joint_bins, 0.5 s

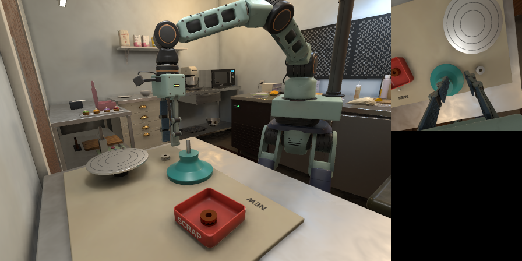R joints 7 60 -42 56 38 72 -21, 636 -282 120, 6 -1 -100, -37 -93 -1, 47. Torso joints 382. Camera 1077 101 306, -80 -53 -28, -53 84 -5

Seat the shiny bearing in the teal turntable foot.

152 141 131 128 128 124 122 87 128
